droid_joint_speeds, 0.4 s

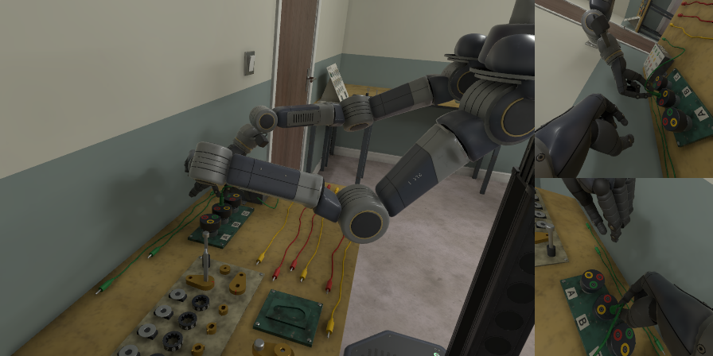R joints -10 68 -58 32 55 -48 3, 661 111 890, -3 8 -100, 82 57 2, 0, tips 15 40 124, 16 56 125, 6 44 65, -10 42 57, -22 41 52. L joints 21 48 0 55 60 -82 -105, 668 242 959, 57 -19 -80, -15 94 -32, 8, tips 15 -30 125, 16 -64 126, 7 -44 74, -10 -40 66, -22 -39 59. Torso joints 602. Base. Camera 268 914 1333, 28 -87 -40, -94 -33 6

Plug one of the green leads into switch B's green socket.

[-0.01, 0.05, 0.01, 0.03, -0.01, -0.07, 0.04, 1.00, 0.000, 0.000, 0.000, 0.000, 0.000, 0.000, 0.000, 0.000, 0.000, 0.000, 0.000, 0.000, 0.000, 0.000, 0.000, 0.00, -0.01, 0.00, 0.03, 0.00, -0.01, 0.01, 0.91, 0.000, 0.000, 0.000, 0.000, 0.000, 0.000, 0.000, 0.000, 0.000, 0.000, 0.000, 0.000, 0.000, 0.000, 0.000, 0.000, 0.000, 0.000, 0.000]
